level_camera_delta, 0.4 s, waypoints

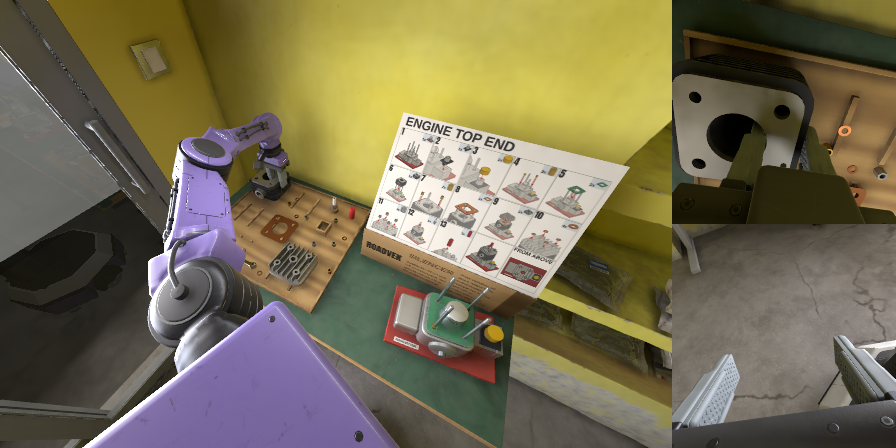R 83 1002 -391, -61 57 -55, -68 0 74, 94. L -212 599 709, 0 100 0, 89 0 -46, 35. Base. Head 48 50. Camera 1488, 0 77 64, 100 0 0

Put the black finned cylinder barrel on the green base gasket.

R500500500 L532453453500499500465 B500500500
